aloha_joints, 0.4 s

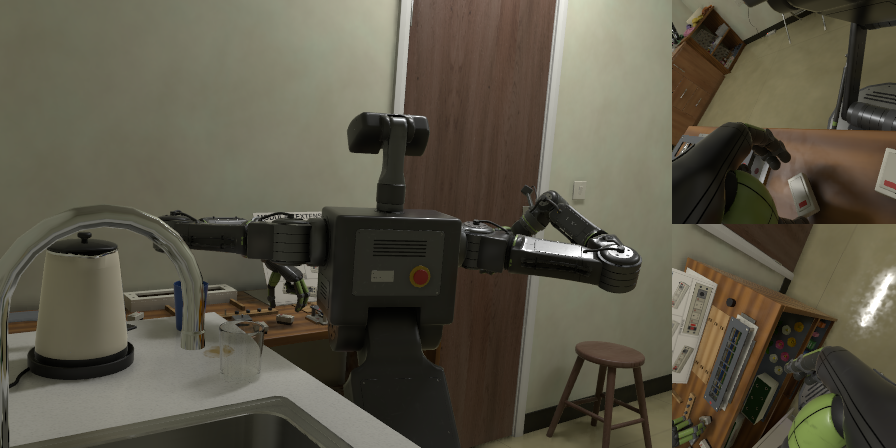R joints 97 126 -73 129 -46 79 -93, 238 -332 243, 14 95 -29, 50 -32 -81, 96, tips 15 -12 123, 21 106 124, 4 106 125, -13 107 122, -28 104 102. L joints 84 57 -89 109 121 -73 -72, 361 167 53, 0 0 -100, 48 88 -1, 58, tips 15 -10 124, 23 -83 125, 6 -83 125, -10 -41 66, -21 -39 59. Torso joints 349. Base. Camera -1381 457 534, 96 -23 -14, -22 -97 6
[1.461, 0.988, -1.561, 1.900, 2.106, -1.274, -1.265, 0.60, 0.015, -0.010, 0.124, 0.023, -0.083, 0.125, 0.006, -0.083, 0.125, -0.010, -0.041, 0.066, -0.021, -0.039, 0.059, 1.698, 2.192, -1.274, 2.259, -0.808, 1.384, -1.629, 1.00, 0.015, -0.012, 0.123, 0.021, 0.106, 0.124, 0.004, 0.106, 0.125, -0.013, 0.107, 0.122, -0.028, 0.104, 0.102, 0.349, 0.000, 0.000, 0.000]

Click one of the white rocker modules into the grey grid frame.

[1.440, 0.976, -1.568, 1.888, 2.087, -1.275, -1.295, 0.60, 0.015, -0.010, 0.124, 0.023, -0.083, 0.125, 0.006, -0.083, 0.126, -0.010, -0.041, 0.066, -0.021, -0.039, 0.059, 1.698, 2.192, -1.275, 2.259, -0.808, 1.383, -1.629, 1.00, 0.015, -0.012, 0.123, 0.021, 0.106, 0.124, 0.004, 0.106, 0.125, -0.013, 0.107, 0.122, -0.028, 0.104, 0.102, 0.349, 0.000, 0.000, 0.000]
